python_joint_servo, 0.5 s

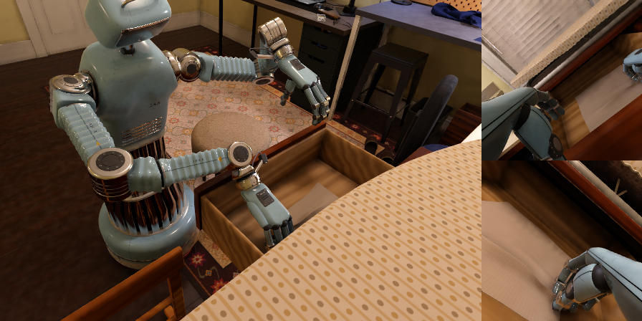R joints 99 30 -75 85 35 -77 83, 717 58 711, 0 0 -100, 100 0 0, 0, tips 16 80 126, 24 93 127, 6 93 128, -11 90 122, -28 93 106. L joints 29 73 37 128 71 -98 32, 521 328 908, 0 1 -100, -100 -2 0, 108, tips 16 -23 126, 25 -155 127, 7 -155 127, -11 -156 122, -28 -156 103. Torso joints 150. Camera 999 -360 1393, -55 52 -65, 66 75 5
right.servo_j([1.731, 0.531, -1.312, 1.486, 0.613, -1.347, 1.444])
right.gripper.move(0.000)
right.move_thumb(0.016, 0.080, 0.126)
right.move_index(0.024, 0.093, 0.127)
right.move_middle(0.006, 0.093, 0.128)
right.move_ring(-0.011, 0.090, 0.122)
right.move_little(-0.028, 0.093, 0.106)
left.servo_j([0.508, 1.276, 0.653, 2.232, 1.241, -1.713, 0.563])
left.gripper.move(0.108)
left.move_thumb(0.016, -0.023, 0.126)
left.move_index(0.025, -0.155, 0.127)
left.move_middle(0.007, -0.155, 0.127)
left.move_ring(-0.011, -0.156, 0.122)
left.move_little(-0.028, -0.156, 0.103)
torso.move(0.150)

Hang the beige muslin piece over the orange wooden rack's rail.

right.servo_j([1.802, 0.574, -1.261, 1.544, 0.676, -1.411, 1.400])
right.move_thumb(0.018, 0.096, 0.120)
right.move_index(0.023, 0.083, 0.123)
right.move_middle(0.006, 0.086, 0.125)
right.move_ring(-0.011, 0.091, 0.123)
left.servo_j([0.508, 1.276, 0.654, 2.232, 1.241, -1.713, 0.562])
